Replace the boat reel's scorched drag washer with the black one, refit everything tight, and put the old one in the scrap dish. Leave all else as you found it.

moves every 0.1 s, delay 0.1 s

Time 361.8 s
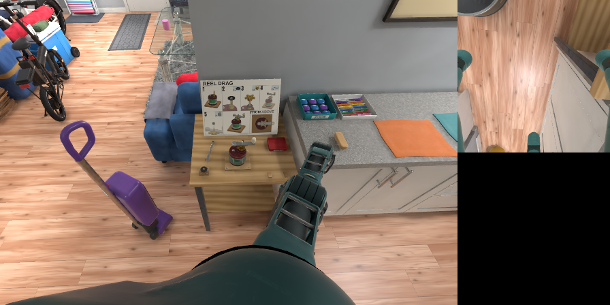C552 R568694339500600500534500594148t500416653i573542653m427542653e542612304 E520553

hold
Rt500506500i495497500m505497500
R500499500t500512500i490494500m510494500
Rt500511500i490494500m510494500
Rt500509500i491495500m509495500
Rt500506500i491495500m509495500
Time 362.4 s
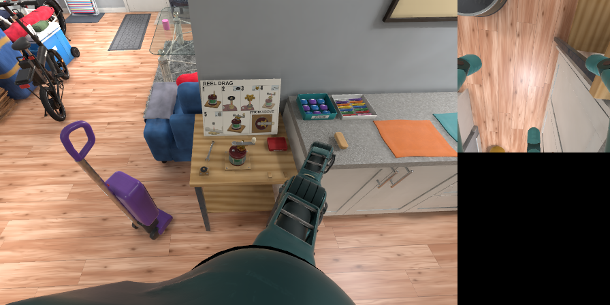C552 R568694339500600500534500594126t500428653i562536653m438536653e542612304 E520553

Rt500505500i491495500m509495500
Rt500505500i491495500m509495500
Rt500507500i491495500m509495500
Rt500508500i491495500m509495500 B501500497
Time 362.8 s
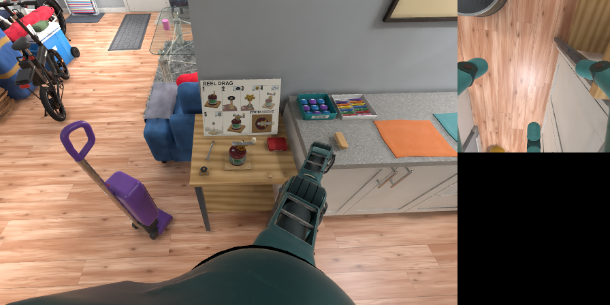C552 R568694339500600500534500594105t500436653i551529653m449529653e542612304 E520553

Rt500508500i490494500m510494500 B504500488
Rt500508500i490494500m510494500 B508500473
R502500501t500508500i490494500m510494500 B513500457
R503501501t500508500i490494500m510494500 B517499444
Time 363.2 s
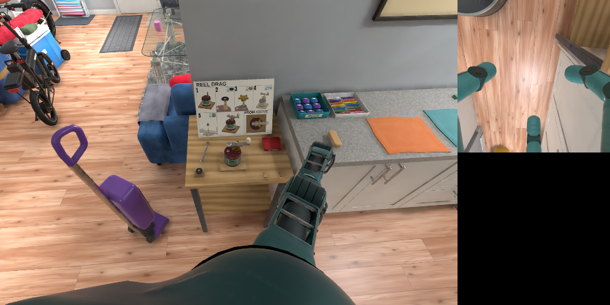C552 R569694340500600500534500594081t500446653i540523653m460523653e543612304 E520553

Rt500508500i489494500m511494500 B520499433
Rt500511500i489494500m511494500 B522498426
R501500499t500512500i489493500m511493500 B523498423
Rt500513500i489493500m511493500 B523498423
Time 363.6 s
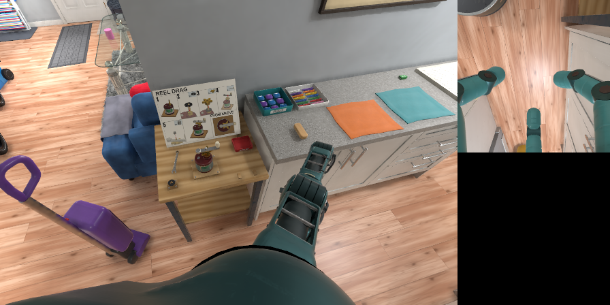C552 R569694339500600500534500594053t500458653i527516653m473516653e543612304 E520553

Rt500513499i488493499m512493499 B522498428
Rt500513499i494497499m506497499 B520499434
Rt500513500i495497500m505497500 B518499443
R499499500t500512500 B514499455
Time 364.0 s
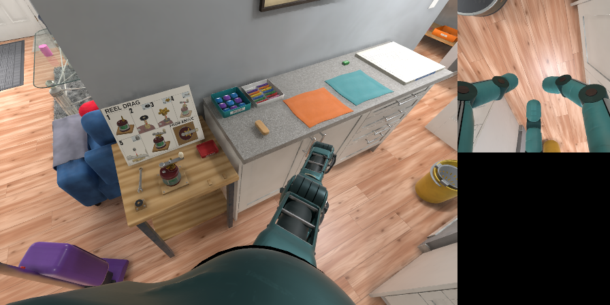C552 R569694339500600500534500594028t500474652i518510652m482510652e542612303 E520553

R498499500t500501499i495497498m505497498 B509500470
Rt500501500i498499500m502499500 B504500486
R498499500t500502500i497498499m503498499 B506500496
Rt500512497i489494495m511494495 B516500500
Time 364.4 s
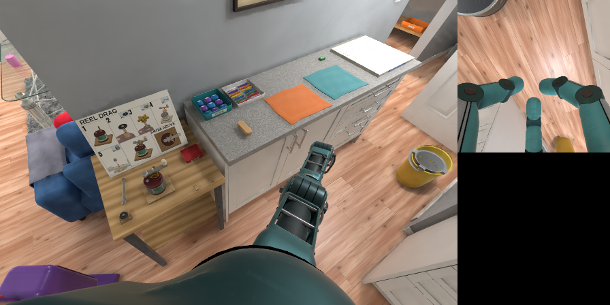C552 R569694339500600500534500594019t500479652i514508652m486508652e542612304 E520553

Rt500501500i501501500m499501500 B531500501
Rt500500501 B544500501
Rt500497502 B555500501
B561500501
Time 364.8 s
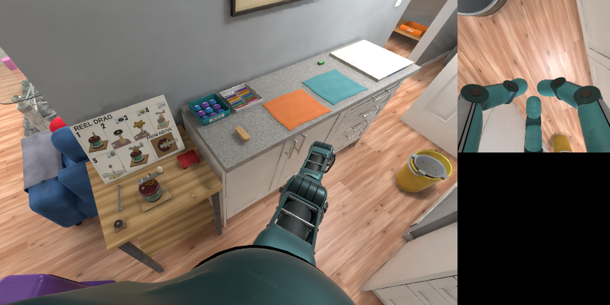C552 R569694340500600500534500594017t500482653i514508652m486508652e542612305 E520553

R500501501 B565500500
B565500500
B562500500
B555500500
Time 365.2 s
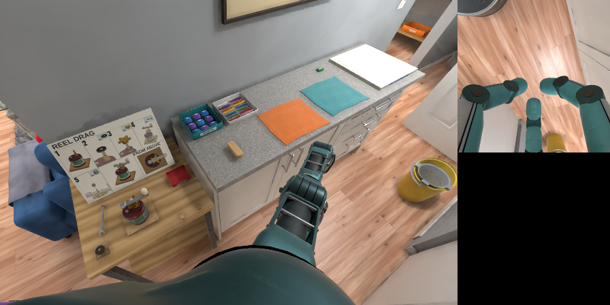C552 R569694339500600500534500594018t500482653i515509652m485509652e542612304 E520553

B545500500
B532500500
B518500500
hold
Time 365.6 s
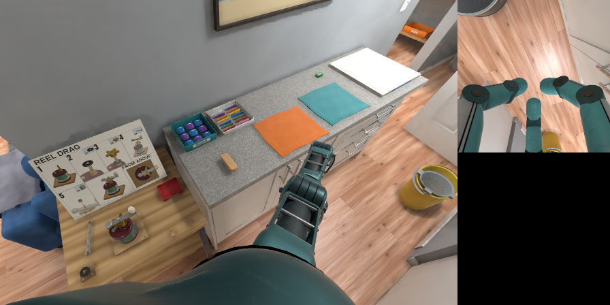C553 R568695338500600499534501594019t500482653i515509652m485509652e541612302 E520553

hold
hold
hold
hold
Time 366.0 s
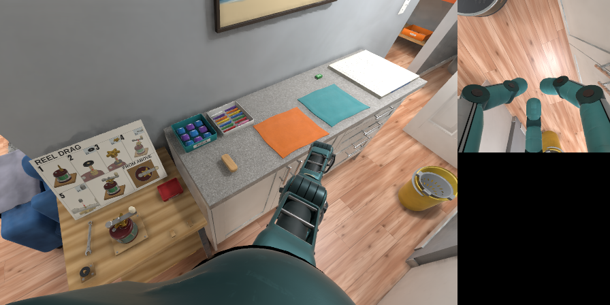C552 R569694340500600500534500594019t500482653i515509652m485509652e543612305 E520553

hold
hold
hold
hold
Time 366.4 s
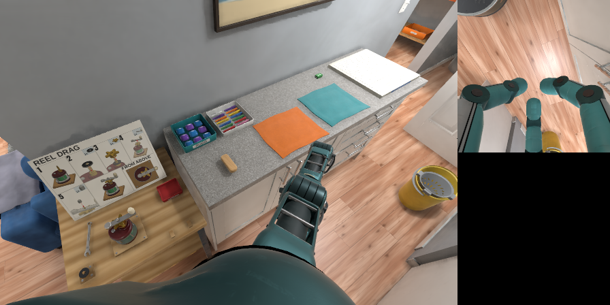C552 R568694339500600500534500594019t500482653i515509652m485509652e542612304 E520553

hold
E502500
E518501
E547502
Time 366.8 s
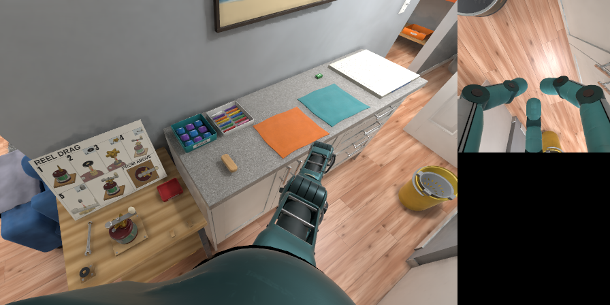C552 R570694338500600500535500594019t500482653i515509652m485509652e543612303 E521553

E582503
E612503
E628504
E626504
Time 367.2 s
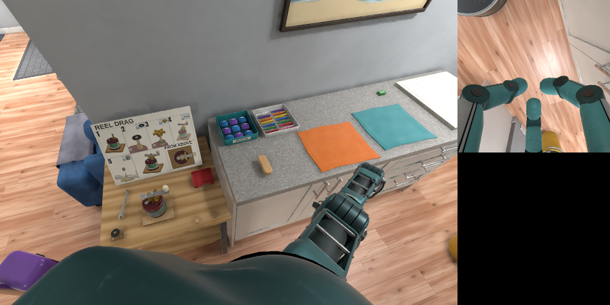C553 R605694304500600500568500573019t500482653i515509652m485509652e567612282 E543553

E607503
E573502
hold
hold
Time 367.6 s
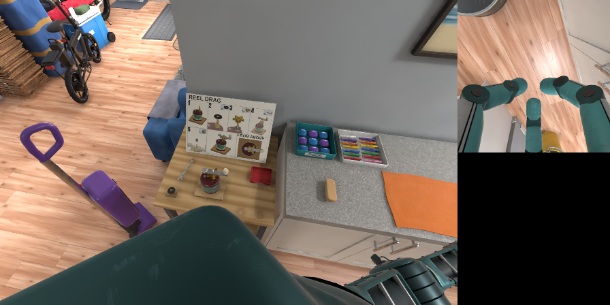C554 R624694264500600500589500545019t500482653i515509652m485509652e580612256 E564554

hold
hold
hold
hold
R506496510499501496500
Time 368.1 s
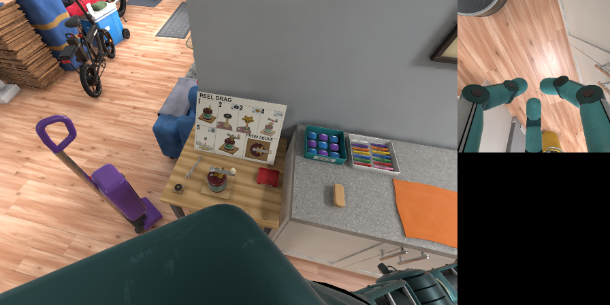C554 R625694259500600500591500542019t500482653i515509652m485509652e581612253 E566554

R513492522498503492500
R519486537498504488500
R523482546499505486500
R522479553500506484500
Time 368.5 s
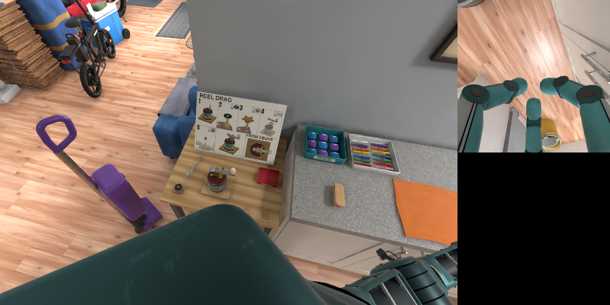C554 R631690270512599497592490538019t500482653i515509652m485509652e580611258 E566554

R519477555501507484500
R512477556503508485500
R509476556504508486500
R503476558505508488500
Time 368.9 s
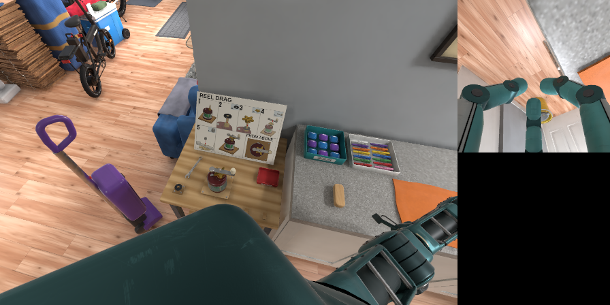C554 R638680292533594497591469528019t500482653i515509652m485509652e577609268 E566554

R499476558506508489500
R493477558507508490500
R488478557507508490500
R483479556508509492500
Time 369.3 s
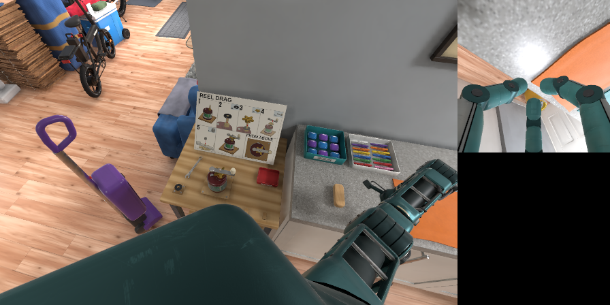C554 R637670316547588500587454514019t500482653i515509652m485509652e572608279 E566554

R478481554509509494500
R473482553509508495500
R468484551509508496500
R463487548509509498500
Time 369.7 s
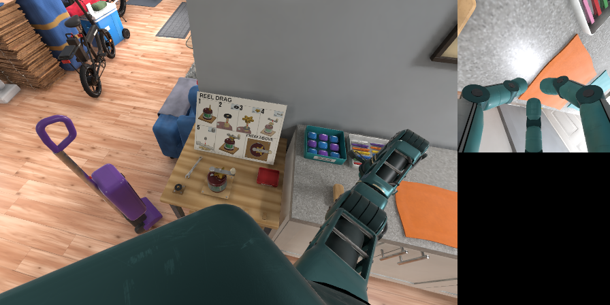C554 R627662338555584503584445498019t500482653i515509652m485509652e565608288 E566554

R459489546509509500500
R455492542509508501500
R452494539509508502500
R449496535508508504500
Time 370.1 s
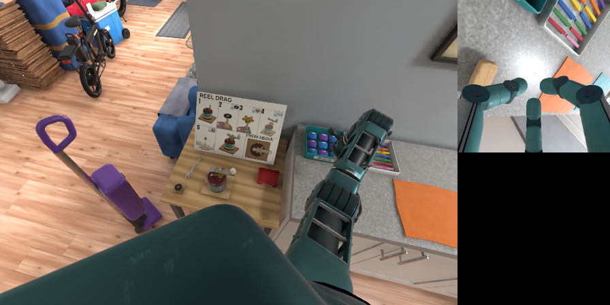C554 R610658356555583507582447480019t500482653i515509652m485509652e556609295 E566554

R447497532508507505500
R445500527507507506500
R443503524506507507500
R442504520505507508500
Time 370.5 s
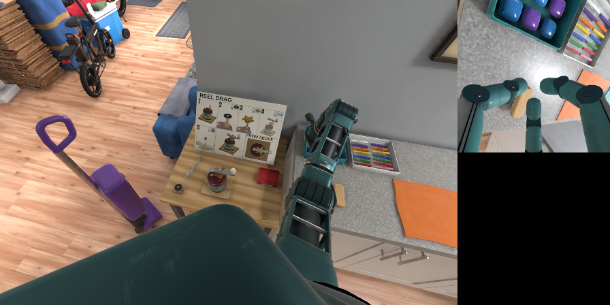C554 R584658370549587509583457465019t500482653i515509652m485509652e543613300 E566554

R441505517505506508500
R441505513504506509500
R440507510503506510500
R439508507502505510500
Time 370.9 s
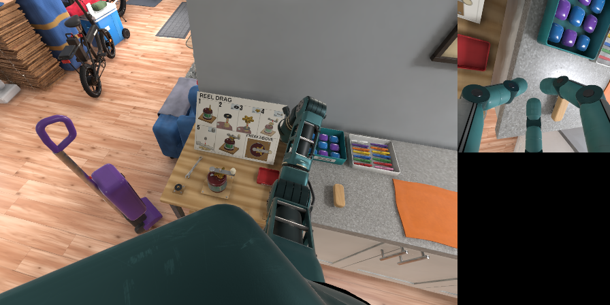C554 R560660376539592510584470455019t500482653i515509652m485509652e533617301 E566554

R439509504502505510500
R439508500501505510500
R439508497500505511500
R440508494499505511500
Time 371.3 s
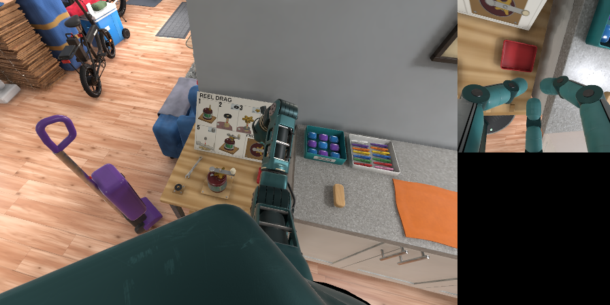C554 R537663376528596509584480449019t500482653i515509652m485509652e525621299 E566554

R440509491498504512500
R441508488498504512500
R442507487497504511500
R448507486497504510500
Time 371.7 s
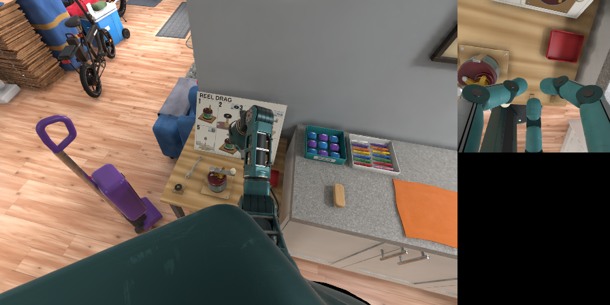C554 R512667372513599505583492444019t500482653i515509652m485509652e517625296 E566554

R455505486497503509500
R466504488497502507500
R476502491498501505500
R488501495499501503500
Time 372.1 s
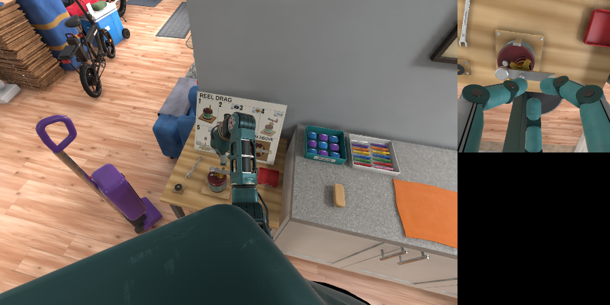C554 R495669366502600500581499441019t500482653i515509652m485509652e511629293 E566554

R496500498
hold
hold
R499503499500493500500
R498506498500486500500
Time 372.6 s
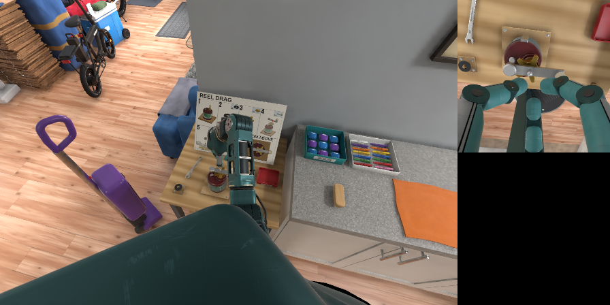C554 R493669365500600500581500441019t500482653i515509652m485509652e510629292 E566554

R497509498500480500500
R497511498500477500500
R497516498500477501500
R497521498500481501500
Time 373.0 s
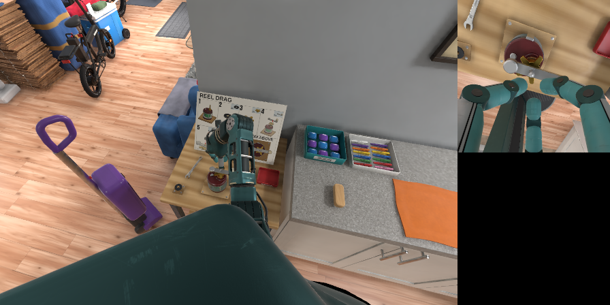C554 R491673365500600500594500467019t500482653i515509652m485509652e510627294 E566554

R499523498500489500500
R500524499
R500520499
R500513500500500500500
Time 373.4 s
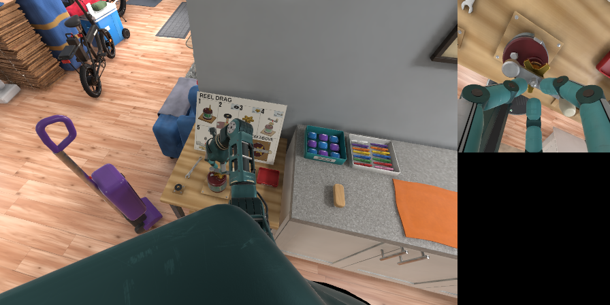C554 R491681364500600500598500480019t500482653i515509652m485509652e510627295 E566554

R500506500
R500502500
hold
hold
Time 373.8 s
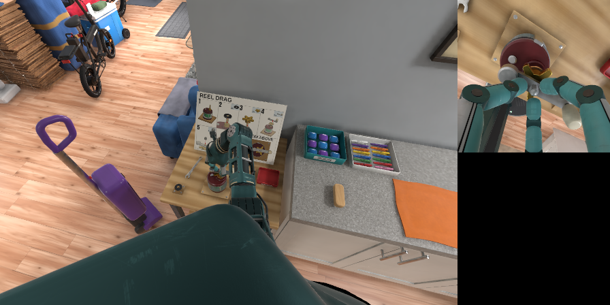C554 R491685364500600500598500480019t500482653i515509652m485509652e510627295 E566554

Rt500503500i498499501m502499501
Rt500505500i496498501m504498501
Rt500505500i496498500m504498500
Rt500505500i495497500m505497500
Rt500505499i499499499m502499499
Rt500506500
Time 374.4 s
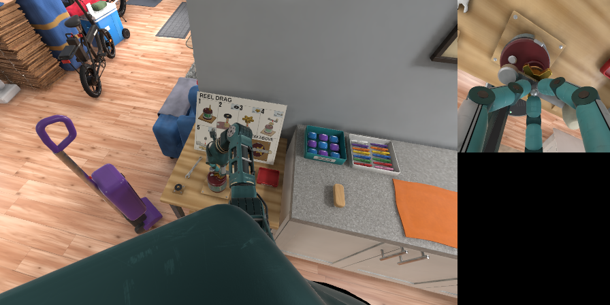C554 R491685364500600500598500480011t500488653i513507653m487507653e510627295 E566554

R500500500t500503498i494497497m506497497
Rt500505497i491495496m508495496
hold
Rt500506497
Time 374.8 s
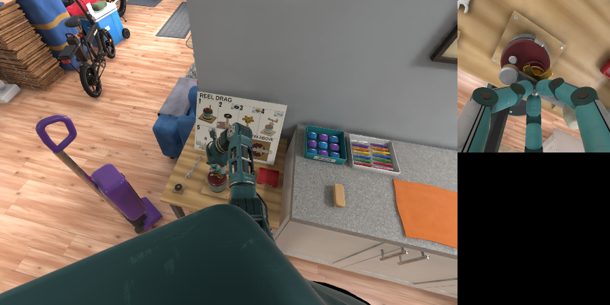C554 R491685364500600500598500480006t500490652i510506652m490506652e510627295 E566554

hold
hold
R501500500500492500500
R501500500500482500500
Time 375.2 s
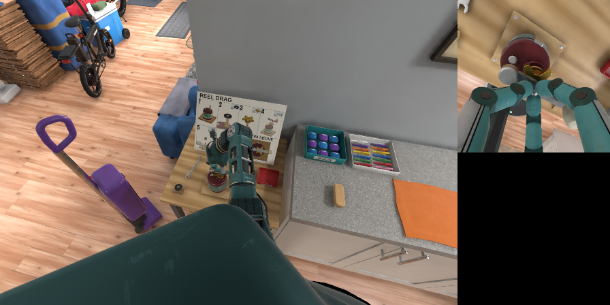C554 R491685364500600500599500484006t500490652i510506652m490506652e510626295 E566554

R501500500502466500500
R501500499505453500500
R501500499506445500500
R501500499506443499500
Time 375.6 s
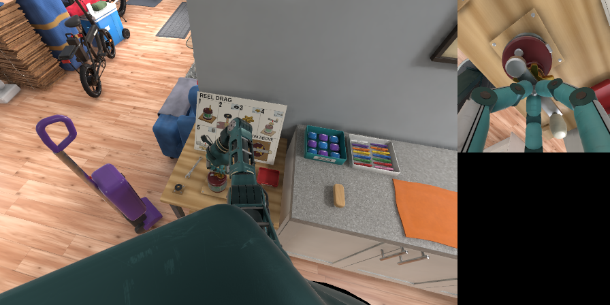C554 R491685364499600506591499542006t500489652i510506652m490506652e510619303 E566554

R501500500506443497500
R500500500506443496500
R500500500505443495500t500505498i494495497m506495497
R500500500504443494500i494495497m506495497
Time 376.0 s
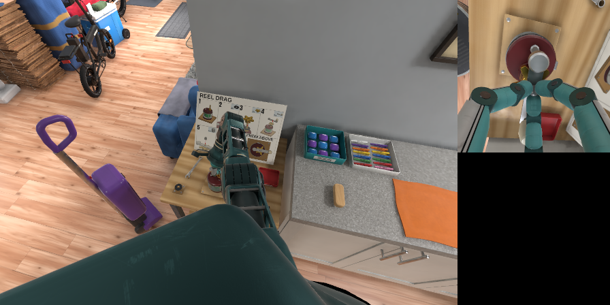C554 R491685364496599512543491590006t500489652i510506652m490506652e507610309 E566554

R500499500504443493500i494495497m506495497
R500500500503443492500i494495496m506495496
R500500500502443492500i494495496m506495496
R500500501501443492500t500506497i494495496m506494496
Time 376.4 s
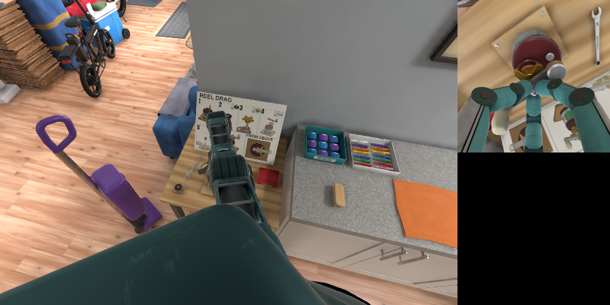C554 R491685364495599513465486593006t500488653i510506652m490506652e500606311 E566554

R500500502500443493500i496495497m507494496
R501500504500443494500t500508496i495497497
R502500505500443495500
R504500508500453496500
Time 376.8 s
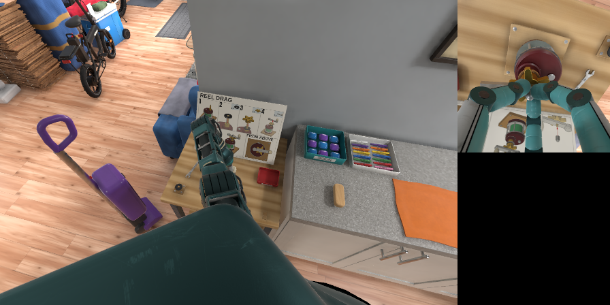C554 R490685363494600506408492539007t500487654i504502649m485509655e495613306 E566554

R501501503500502500500
hold
hold
R504503501
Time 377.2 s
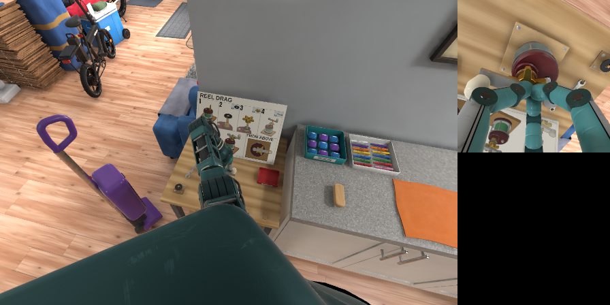C554 R490685362493600503405493532000t500490652i504502649m490506652e495616302 E566554

hold
hold
R505501501500501500500t500503498i501501501m505497497
Rt500498499i506503502m500500498
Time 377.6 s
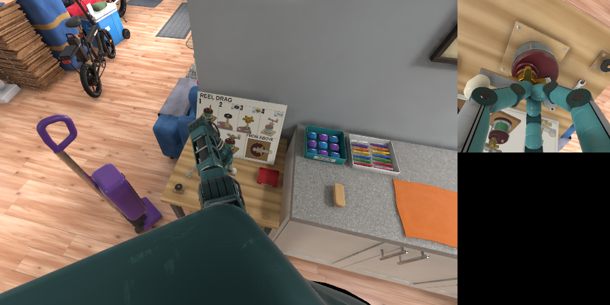C554 R490684363493600504405492531001t500490652i504502649m490506652e495616303 E566554

R504500500t500494500i510506503m496502500
R504497500t500493500i510506503m495503500
R504494500t500493501m495503501
R502493500t500497501
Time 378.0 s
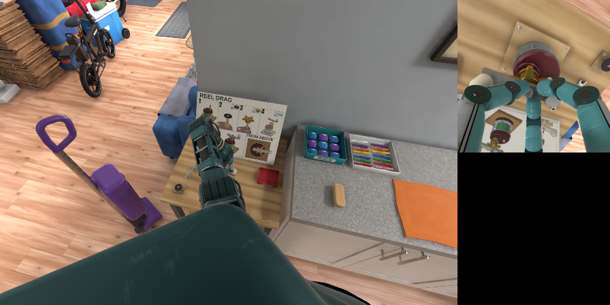C554 R490683362493600504406492532017t500483652i514508652m485508652e495616302 E566554

R500495500
R498498500t500501500
Rm501500500
hold
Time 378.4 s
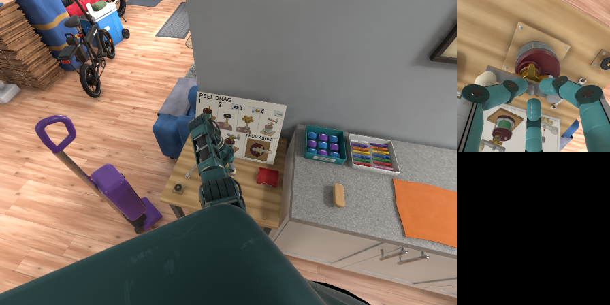C554 R490682362493600504406492532019t500482653i515509652m484509652e495617302 E566554

hold
R502500503501510500500
R503501506503523500500
R503502506503540502500
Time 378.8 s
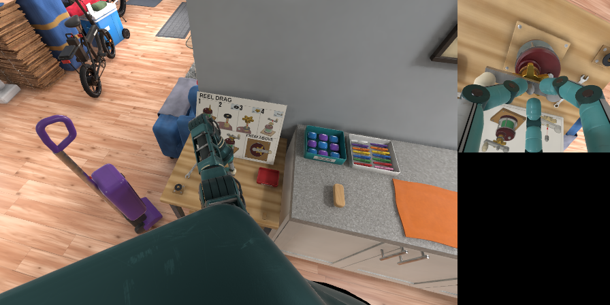C554 R490682363494600506409492540018t500483652i515509652m485509652e494616303 E566554

R502502503501553505500
R502500501500559507500
R502500499498561507500
R501500499497561507500
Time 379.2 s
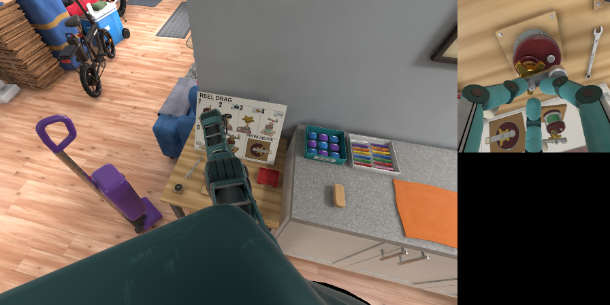C554 R491683364495599512470487595018t500483652i515509652m485509652e500605311 E566554

R500500500496561507500
R500501500494562507500
R501501500494561507500
R501501501493561506500
